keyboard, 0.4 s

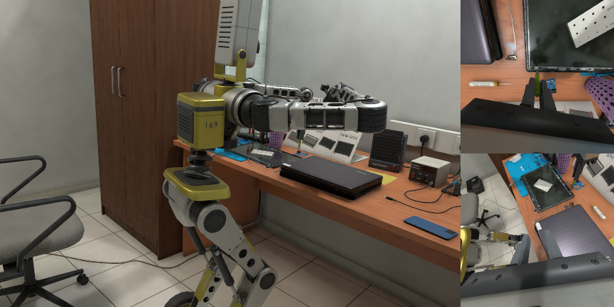R 324 323 1482, -35 71 61, 87 0 49, 30. L 360 457 1838, -2 100 1, -50 -2 87, 10. Base. Camera 1320, 1 29 96, 100 -4 0

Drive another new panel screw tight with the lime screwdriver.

L> a1 i1 q51 l1 x10
